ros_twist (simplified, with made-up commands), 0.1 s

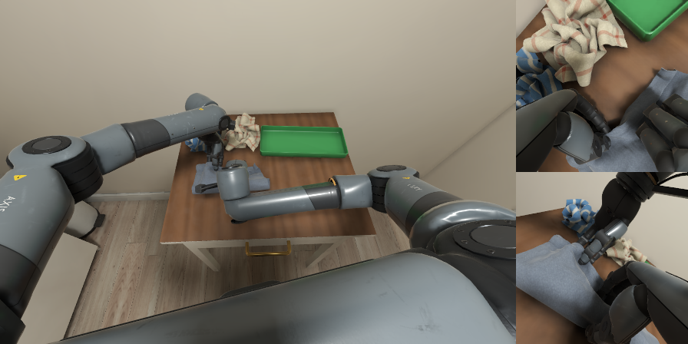R 492 -19 822, 3 0 -100, 98 -20 3, 39, tips 17 17 124, 26 73 125, 6 73 125, -15 71 121. L 568 34 827, -64 20 -75, -72 22 66, 0, tips 17 -42 122, 24 -56 124, 6 -55 123, -13 -51 121. Base. Head -13 56. Camera 119 -16 1437, 54 -12 -83, -22 -98 0

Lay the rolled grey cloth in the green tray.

right_twist: {linear: {x: 0.000, y: 0.000, z: 0.000}, angular: {x: 0.00, y: 0.00, z: 0.00}}
right_gripper: {position: 0.021}
right_thumb: {thumb_x: -0.001, thumb_y: 0.020, thumb_z: 0.001}
right_index: {index_x: 0.000, index_y: 0.000, index_z: 0.000}
right_middle: {middle_x: 0.000, middle_y: 0.000, middle_z: 0.000}
right_ring: {ring_x: 0.000, ring_y: 0.000, ring_z: 0.000}
left_twist: {linear: {x: 0.008, y: -0.001, z: 0.004}, angular: {x: 0.00, y: 0.00, z: 0.00}}
left_gripper: {position: 0.000}
left_thumb: {thumb_x: 0.000, thumb_y: 0.000, thumb_z: 0.000}
left_index: {index_x: 0.000, index_y: 0.000, index_z: 0.000}
left_middle: {middle_x: 0.000, middle_y: 0.000, middle_z: 0.000}
left_ring: {ring_x: 0.000, ring_y: 0.000, ring_z: 0.000}
cmd_vel: {linear: {x: 0.000, y: 0.000}, angular: {z: 0.00}}
head: {pan: 0.00, tilt: 0.00}
